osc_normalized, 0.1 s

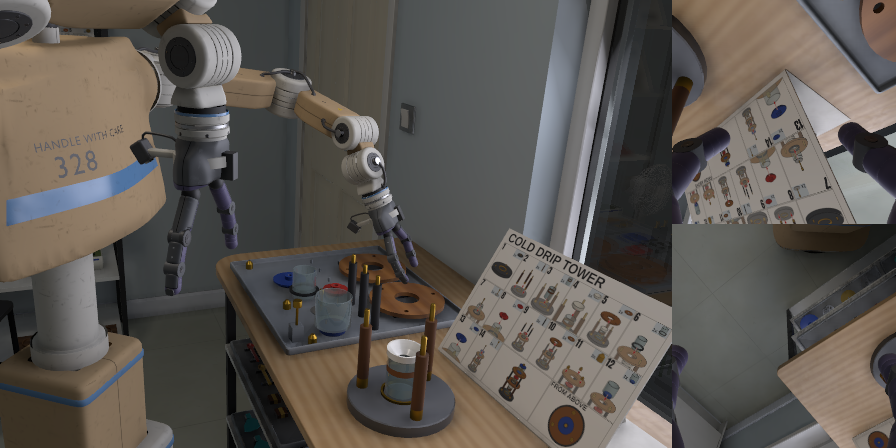R 366 -183 398, 0 0 -100, 0 100 0, 126, tips 0 -74 146, 0 74 147. L 531 399 180, 48 -2 -88, 5 100 0, 74, tips 0 45 146, 0 -45 147. Base. Camera 694 -810 687, -25 91 -33, 96 27 5

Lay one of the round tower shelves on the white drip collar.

[0.000, 0.000, 0.000, 0.000, 0.000, 0.000, -1.00, 0.000, 0.000, 0.000, 0.000, 0.000, 0.000, -0.019, 0.147, -0.009, 0.003, -0.011, 0.055, -0.17, 0.000, 0.000, 0.000, 0.000, 0.000, 0.000, 0.000, 0.000, 0.000]
